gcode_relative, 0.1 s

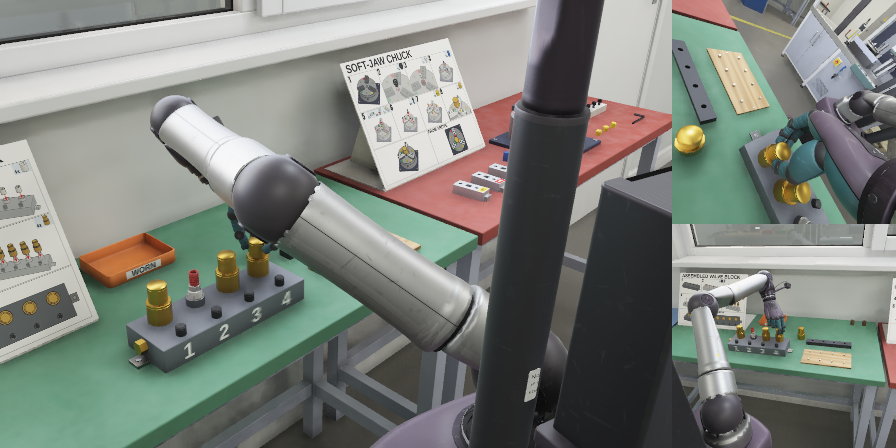R 544 119 99, 0 -1 -100, -63 -78 1, 21, tips 15 28 124, 24 64 125, 6 64 125, -10 43 56, -22 42 51. Base. Camera -397 541 644, 77 -47 -44, -51 -86 2

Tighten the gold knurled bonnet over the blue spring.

G91 G1 X0.0 Y0.0 Z0.0 A0.0 B0.0 C3.0 S7.3
M100 (thumb) -1.0 -6.0 2.0
M100 (index) 1.0 3.0 1.0
M100 (middle) 0.0 2.1 1.1
